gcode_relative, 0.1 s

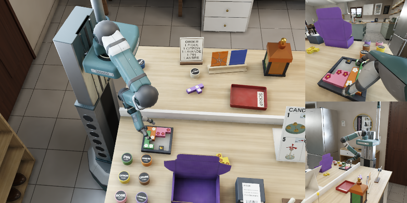R 283 -141 849, 65 10 -75, 16 -99 1, 59, tips 16 -4 124, 15 97 125, 7 45 68. Base. Camera 648 -982 2373, -22 54 -81, 95 30 -6

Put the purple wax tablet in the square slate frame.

G91 G1 X-0.1 Y-0.9 Z0.7 A0.0 B0.0 C0.0 S58.2
M100 (middle) 0.0 -0.6 1.0
